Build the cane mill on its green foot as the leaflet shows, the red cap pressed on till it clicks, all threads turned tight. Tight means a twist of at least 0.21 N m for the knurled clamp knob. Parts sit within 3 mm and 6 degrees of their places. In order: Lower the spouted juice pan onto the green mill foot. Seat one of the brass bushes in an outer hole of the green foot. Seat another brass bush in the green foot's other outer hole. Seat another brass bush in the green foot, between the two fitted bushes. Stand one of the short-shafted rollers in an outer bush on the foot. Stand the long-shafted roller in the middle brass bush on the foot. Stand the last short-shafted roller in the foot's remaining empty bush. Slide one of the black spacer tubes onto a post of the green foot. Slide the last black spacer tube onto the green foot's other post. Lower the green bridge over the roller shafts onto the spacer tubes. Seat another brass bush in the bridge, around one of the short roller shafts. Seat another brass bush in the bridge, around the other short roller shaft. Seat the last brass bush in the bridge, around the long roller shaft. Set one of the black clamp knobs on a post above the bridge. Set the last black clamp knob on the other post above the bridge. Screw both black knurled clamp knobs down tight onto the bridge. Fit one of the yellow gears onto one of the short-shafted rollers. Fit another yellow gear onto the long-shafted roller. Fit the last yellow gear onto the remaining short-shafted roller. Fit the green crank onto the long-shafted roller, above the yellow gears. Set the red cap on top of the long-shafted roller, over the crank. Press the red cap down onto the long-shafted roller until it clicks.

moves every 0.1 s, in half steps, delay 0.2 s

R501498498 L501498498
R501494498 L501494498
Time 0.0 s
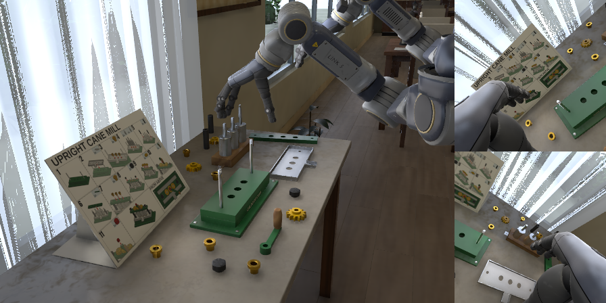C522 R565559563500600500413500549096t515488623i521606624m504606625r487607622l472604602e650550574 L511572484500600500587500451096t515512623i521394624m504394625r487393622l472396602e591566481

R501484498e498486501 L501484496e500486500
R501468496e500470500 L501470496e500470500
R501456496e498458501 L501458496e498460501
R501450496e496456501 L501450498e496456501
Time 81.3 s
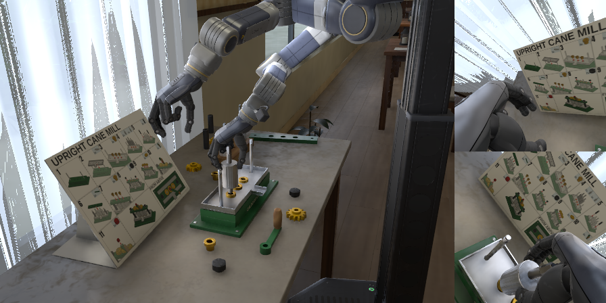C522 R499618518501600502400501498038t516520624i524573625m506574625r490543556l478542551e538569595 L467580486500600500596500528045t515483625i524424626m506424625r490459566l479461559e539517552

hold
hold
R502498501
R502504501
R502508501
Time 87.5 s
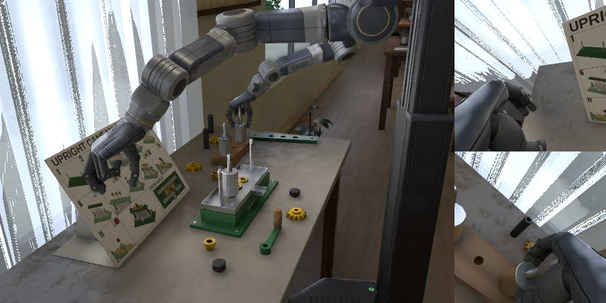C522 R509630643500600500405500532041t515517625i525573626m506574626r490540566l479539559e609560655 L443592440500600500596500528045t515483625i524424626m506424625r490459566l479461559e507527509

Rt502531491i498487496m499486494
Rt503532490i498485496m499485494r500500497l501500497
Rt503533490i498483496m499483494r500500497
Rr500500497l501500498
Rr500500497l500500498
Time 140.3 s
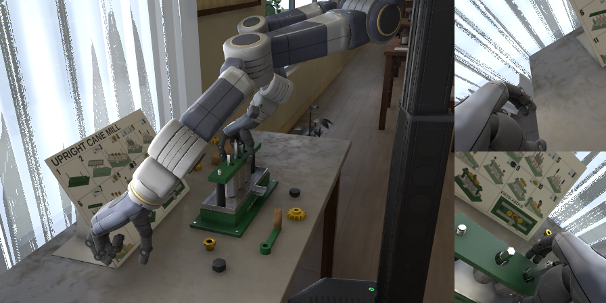C522 R504617529500600500408500540059t515510624i524583625m506584625r490541563l478540556e522539591 L455607400500600500599500485045t515483625i524424626m506424625r490459566l479461559e512536459

R500412506t500504500i500496500m500496500r500499502l500500502e492454517
R493422527500492500500t500505500i500495500m500495500e495452543
R483446552500486500500t500505500i500495500m500495500
R474488573500482500500t500504500i500496500m500496500
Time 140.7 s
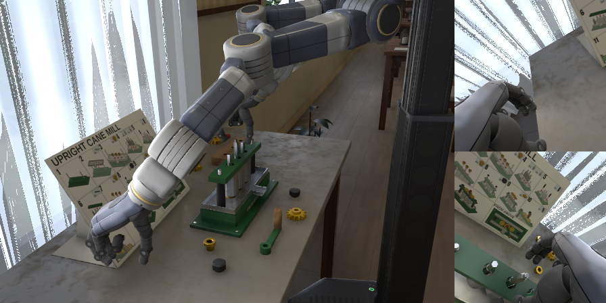C522 R503599531500600500407500538053t515513624i524580625m506581625r490540565l479539559e520528597 L455607400500600500599500485045t515483625i524424626m506424625r490459566l479461559e512536459

R470528584500478500500t500504500i500498500e518494592
R472554584500478500500t501514498i499493499m500493498r500501498l500500498e523502589
R473564577500480500500t500503500i500498500m500498500r500500501l501500500e526512578
R475570571500480500500t500498500i501500500m500500501r500500501e528516567
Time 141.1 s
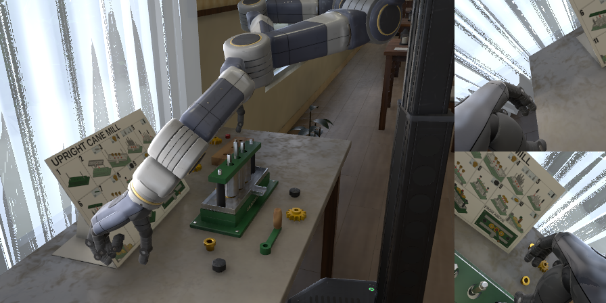C522 R496603548500600500403500523042t515519624i523576625m506576625r490540565l479539559e523525616 L454607400500600500599500485045t515483625i524424626m506424625r490459566l479461559e512536459

R476574568500482500500i501503501m500503501l500500501e529524556
R479578563500484500500i500502500e526528545
R480582559501486502500e524532535
R481584555499486502500e521534526
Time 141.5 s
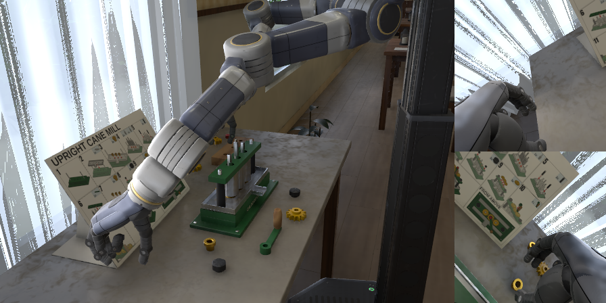C522 R491619563501600500400501509044t515518624i524576626m506576625r490540566l479539559e529530629 L455607400500600500599500485045t515483625i524424626m506424625r490459566l479461559e512536459

R484580550498486501500
R488566540500490500500e523544519
R492546531501494502500e525544518
R496524518e517528510
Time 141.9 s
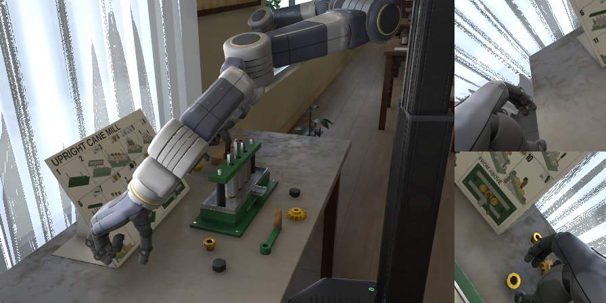C522 R487635573501600500400501500044t515517624i524576625m506577625r490540566l478539559e533536633 L454607400500600500599500485045t515483625i524424626m506424625r490459566l479461559e512536459

Re507510504
R501498502500500500500
hold
hold
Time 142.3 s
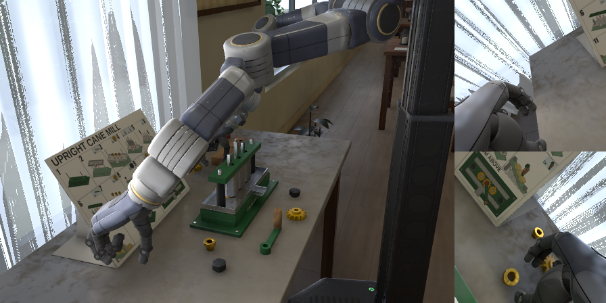C522 R486640576500600500400500498044t515517624i524576625m506577625r490540566l478539559e537542635 L455607400500600500599500485045t515483625i524424626m506424625r490459566l479461559e512536459

hold
hold
R502512493
R502526485
R503530487
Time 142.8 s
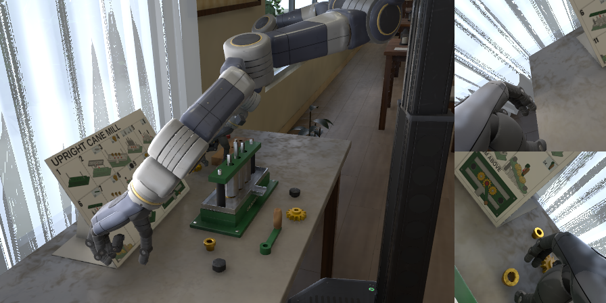C522 R486640575500600500400500498044t515517624i524576625m506577625r490540566l478539559e537542635 L455607400500600500599500485045t515483625i524424626m506424625r490459566l479461559e512536459

R502526493t500504500i500496500m500496500
R503522497t500512500i500489500m500488500
R504520499t500512500i500488500m500488500
R502512501t500511500i500488500m500488500
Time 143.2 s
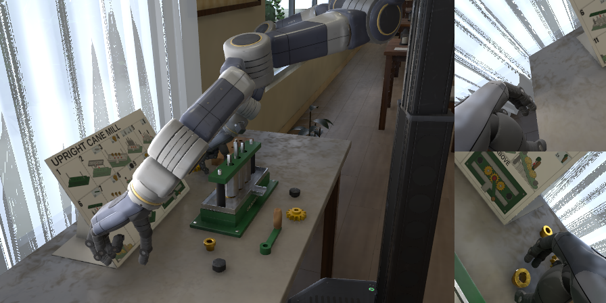C522 R486646573500600500400500498041t515519624i524575625m506575625r490540566l478539559e537547632 L455607400500600500599500485045t515483625i524424626m506424625r490459566l479461559e512536459

Rt500504500m500495500
Rt500503499i500499499m500499499
Rt501512496i499497498m500497497r500500497l501501498
Rt502520493i498494497m500493496
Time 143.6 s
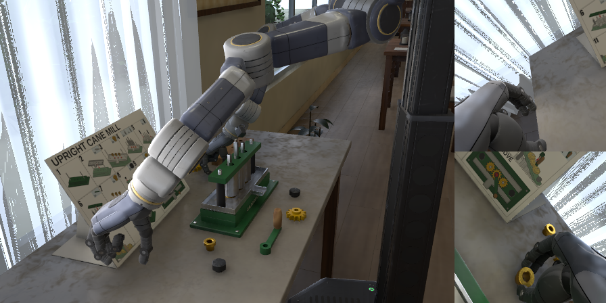C522 R486648573500600500400500498024t515526625i524565626m506564626r490540566l478539559e537550631 L455607400500600500599500485045t515483625i524424626m506424625r490459566l479461559e512536459

Ri498492498m500491497l501500497
R502494501t502518495i499490498m500490497r500500497l500500498e496492499
R504474499t501517495i499489497l500500498e493480504
R505450495r500500497l500500498e492468510
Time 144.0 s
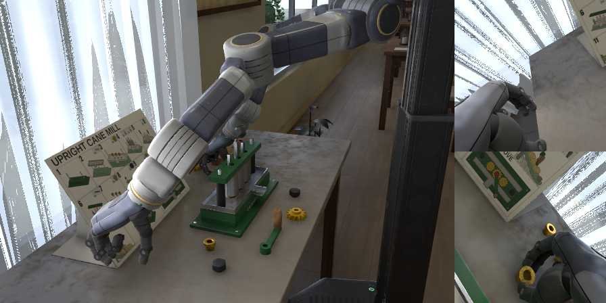C522 R486648573500600500400500498022t516529623i523566625m506565625r490540563l479539557e537550631 L455607400500600500599500485045t515483625i524424626m506424625r490459566l479461559e512536459

R512430484i498490497r500500497l501501498e490460511
R524416475e487452507
R529410470r500501497l500501498e486452504
R529412468e485452500
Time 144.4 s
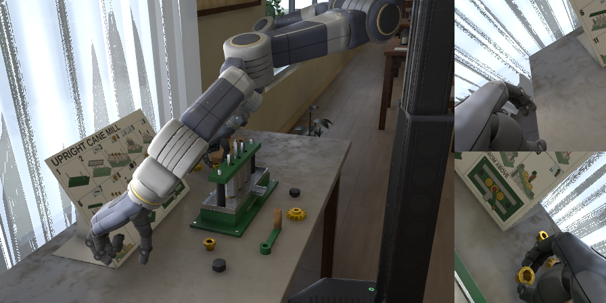C522 R489634569500600500400500498022t516528624i524565625m507565625r491540560l479540554e535541634 L455607400500600500599500485045t515483625i524424626m506424625r490459566l479461559e512536459

R530414465e484454494
R532414463r499501498l500501498e485458491
R538420457e482466480
R545430449e478472471
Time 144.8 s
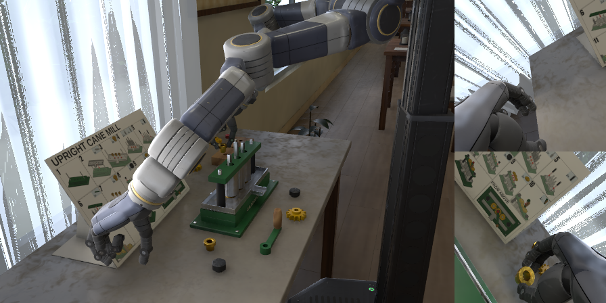C522 R494617562500600500400500498022t516528624i524565625m507565625r491541558l479541553e533533634 L455607400500600500599500485045t515483625i524424626m506424625r490459566l479461559e512536459

R549442442r500502499e474484455
R549454442e474494449
R541468452e478496456
R530478465
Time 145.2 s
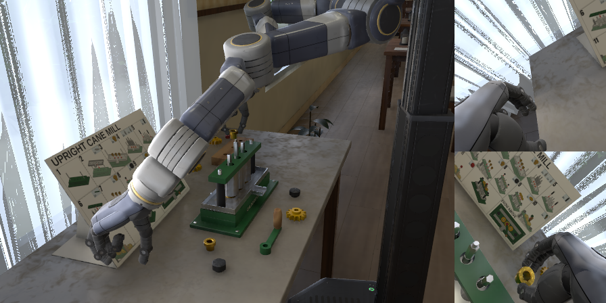C522 R503603551500600500400500498022t516528624i524565625m507565625r490542556l478542551e528527627 L455607400500600500599500485045t515483625i524424626m506424625r490459566l479461559e512536459

R518488483
hold
hold
hold
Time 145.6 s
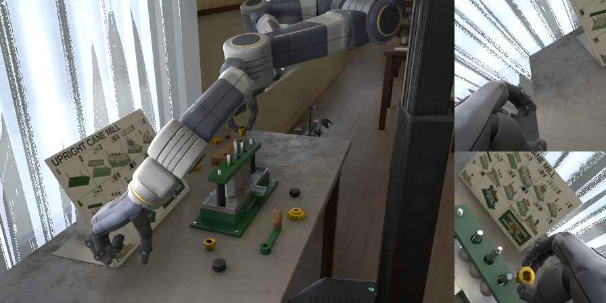C522 R509599544500600500400500498022t516528624i524565625m507565625r490543556l478542551e525527620 L455607400500600500599500485045t515483625i524424626m506424625r490459566l479461559e512536459

hold
hold
hold
R502500501
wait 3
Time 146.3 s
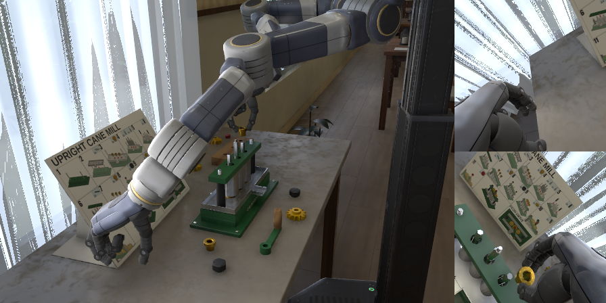C522 R509599544500600500400500498022t516528624i524565625m507565625r490543556l478542551e525527620 L455607400500600500599500485045t515483625i524424626m506424625r490459566l479461559e512536459

R501506489501500502500
R501512481501500504500
R502516485
R502516493501500502500
R502516499
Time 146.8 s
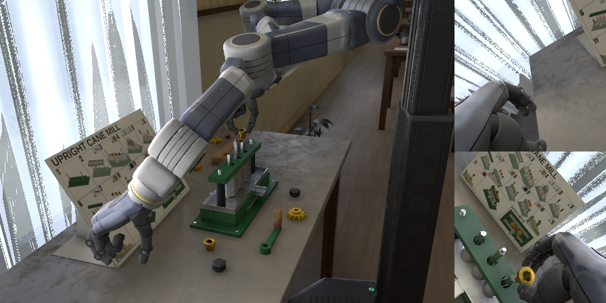C522 R508601542499600500400499498022t516528624i524565625m507565625r490543556l478542551e524528617 L455607400500600500599500485045t515483625i524424626m506424625r490459566l479461559e512536459

R503514503
R505508503
R502502501
hold
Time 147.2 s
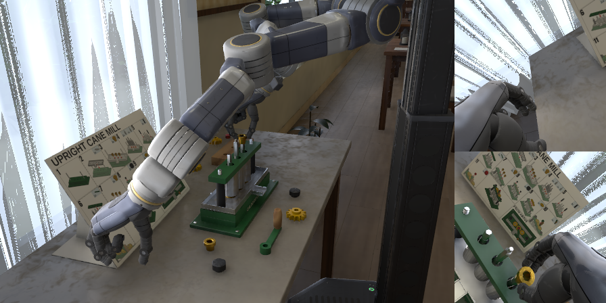C522 R508605541499600501400499498022t516528624i524565625m507565625r490543556l478542551e524531615 L455607400500600500599500485045t515483625i524424626m506424625r490459566l479461559e512536459

hold
R504514501e499504498
R506530500e500514494
R504530501e501516496
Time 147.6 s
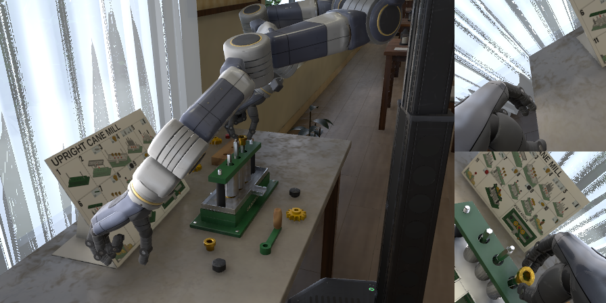C522 R508605541498600501400498498022t516528624i524565625m507565625r490543556l478542551e524531615 L455607400500600500599500485045t515483625i524424626m506424625r490459566l479461559e512536459

R504524501t500513496i499493498m499493497e501514496
R503520503t500505499i500498499m500497499e501510498
R502518501t500499500i500501500m500501500e501510498
R502512501t500498500i500502500m501502500e501506502
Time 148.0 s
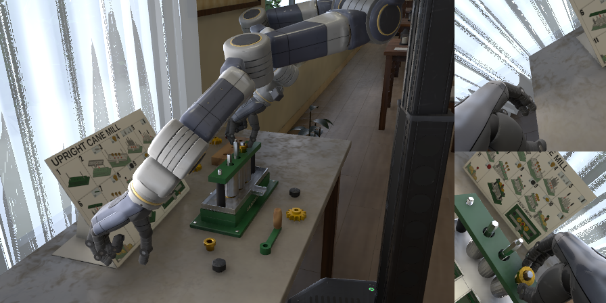C522 R509612541498600501400498498022t515528624i524565625m506565625r490543556l478542551e524534614 L455607400500600500599500485045t515483625i524424626m506424625r490459566l479461559e512536459

Rt500497500i500503500m500503500
Rt500496500i500504500m500504500
Rt500494500i500505500m500506500r500498504l501498502
Rt500494501r500499504l501498505
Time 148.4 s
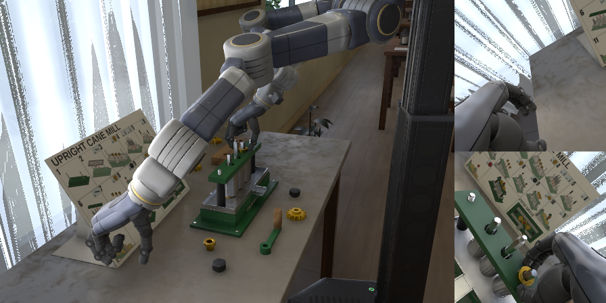C522 R509614541499600501400499498028t515525624i524569625m507568625r490543556l478542551e524536614 L455607400500600500599500485045t515483625i524424626m506424625r490459566l479461559e512536459

R501492504t500490501i500506500m500506500r500498507 L507502511
R499470511t500491501l500499503 L517512535500502500500
R491456527500498500500t500496500r500500503l500500502 L526524559500504500500
R477464556498492501500t500501500r500500502l500500502e519458565 L534532576500506500500
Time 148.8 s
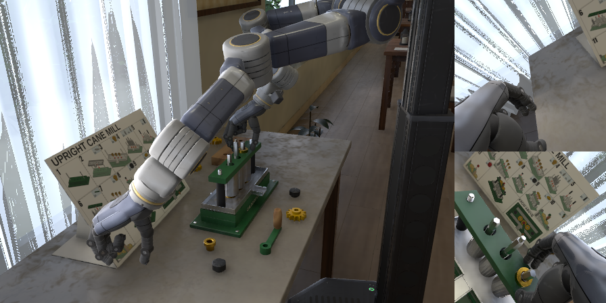C522 R508611541498600501400498498044t515516625i524575625m507575625r490541562l479540556e524534615 L456609403500600500599500484045t515483625i524424626m506424625r490459566l479461559e510537463

R465482579498488501500m500501500r500500502l500500502e532454585 L539536587500506500500
R462500591500486500500l500500502e542460588 L540538591500506500500e490516579
R462514591499486498500r500500502l500500502e545470579 L540538589500506500500e495514578
R462524584499488498500r500499501e546478566 L541540586499506498500e501516574
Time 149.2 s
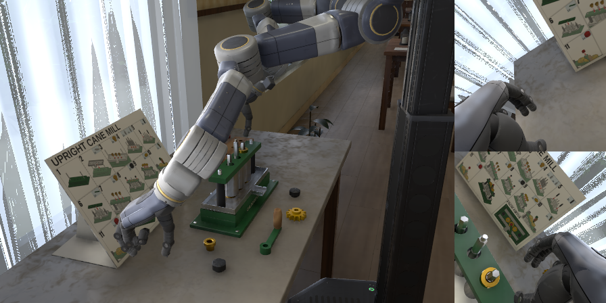C522 R501607557499600500400499490045t515517625i524576625m507576625r490541565l478539558e531525632 L463617421500600500598500480045t515483625i524424626m506424625r490459566l479461559e507540481

R462532582500488500500e543486553 L541542586499508498500e507520573
R462536582500488500500e538490544 L539540587502508499500e510518572
R464538584500488500500e532490535 L539540587502506499500e514518571
R465536581498488501500e525490524 L537540587500506500500e518516570
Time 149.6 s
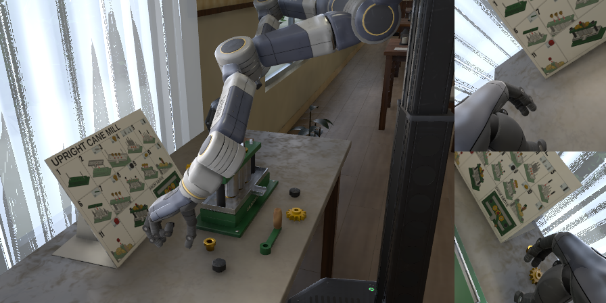C522 R494613573500600500402500482045t515517625i524576625m507577625r490540566l478539559e538522642 L471625437500600500597500475045t515483625i524424626m506424625r490459566l479461559e507543494

R467532573498490501500 L539540587500506500500e522514569
R473524557500492500500 L539538585500506500500e525514566
R483516538500494500500 L537536579502506499500e526512559
R494506518 L529530565502506499500e522508546
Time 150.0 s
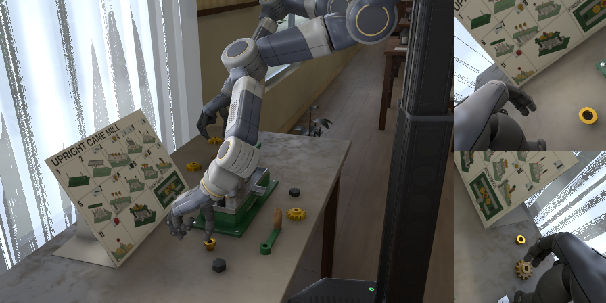C522 R485621591500600500404500473045t515517625i524576625m507577625r490540566l478539559e544519648 L480635459500600499596500471045t515483625i524424626m506424625r490459566l479461559e513547513

R501500504 L522522544e516504531
L512510522
L503502505
hold
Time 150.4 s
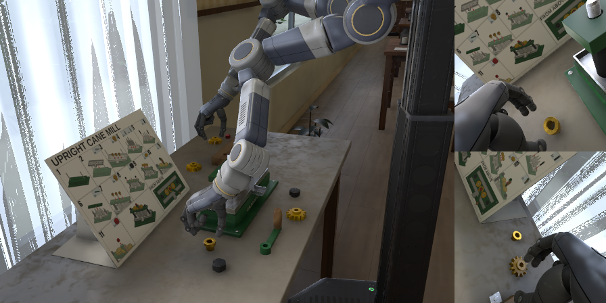C522 R484622593500600499404500472045t515517625i524576625m507577625r490540566l478539559e544519649 L485640469500600500595500468045t515483625i524424626m506424625r490459566l479461559e516548520

hold
hold
hold
R503500497 L499498498
hold
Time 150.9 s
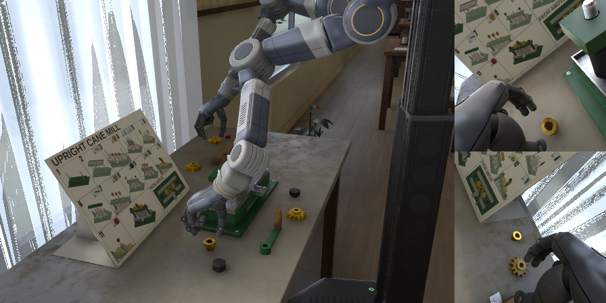C522 R484622593500600499404500472045t515517625i524576625m507577625r490540566l478539559e544519649 L485640469500600500595500468045t515483625i524424626m506424625r490459566l479461559e516548520

hold
R501498498
hold
L502500499
L504510507
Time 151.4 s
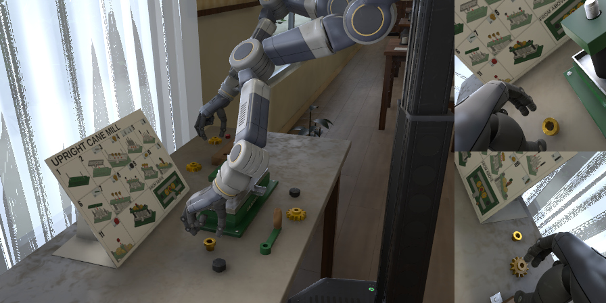C522 R484622593500600499404500472045t515517625i524576625m507577625r490540566l478539559e544519648 L484639469500600500595500468045t515483625i524424626m506424625r490459566l479461559e516548520

L507524513
L507528513
L506526509t500497500i500504500m500502500
L503524505t500489500i500512500m500511500
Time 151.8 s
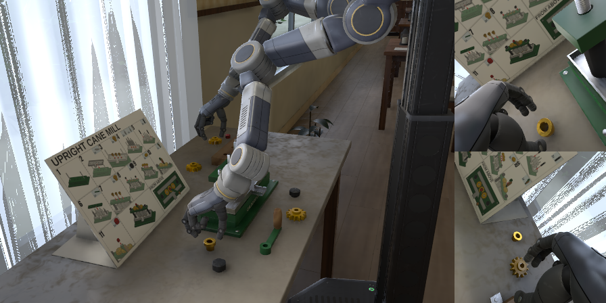C522 R484622593500600499404500472045t515517625i524576625m507577625r490540566l478539559e544519648 L485644471500600500595500468045t515483625i524424626m506424625r490459566l479461559e518550521

L502522501t500488500i500513500m500512500e500508494
L502514499t500488500i500514500m500512500
L502504499t500495500i500507499m500507500
Lt500496499i500503499m500501500
